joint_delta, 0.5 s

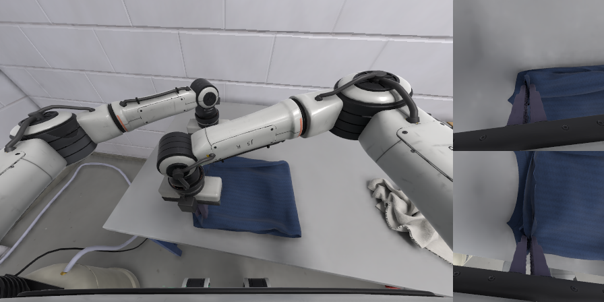R joints 93 -2 -102 101 -88 80 109, 310 71 837, -1 -4 -100, -11 -99 4, 8. L joints 81 16 -84 75 82 -89 -127, 519 50 837, -1 -3 -100, -10 -99 3, 6. Torso joints 320. Base. Head 0 48. Camera 149 0 1287, 67 0 -74, 0 -100 0

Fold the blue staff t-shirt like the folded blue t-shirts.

R499486507484494491499532 L505515495511493489493530 B500500500
